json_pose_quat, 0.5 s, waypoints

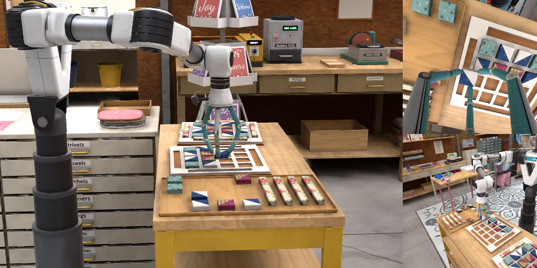R 544 -6 73, 0 -1 -100, 10 100 -1, 49, tips 0 -31 199, 27 16 199, -26 15 199. Base. Camera 659 -1818 605, -9 96 -25, 100 9 -1
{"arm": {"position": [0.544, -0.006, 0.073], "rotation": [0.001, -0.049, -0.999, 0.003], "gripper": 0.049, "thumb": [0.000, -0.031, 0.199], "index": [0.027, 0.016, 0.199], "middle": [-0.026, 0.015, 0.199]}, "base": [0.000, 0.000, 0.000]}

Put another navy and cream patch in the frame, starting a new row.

{"arm": {"position": [0.540, 0.156, 0.071], "rotation": [-0.001, -0.054, -0.999, -0.002], "gripper": 0.034, "thumb": [0.000, -0.025, 0.198], "index": [0.020, 0.011, 0.197], "middle": [-0.019, 0.011, 0.197]}}
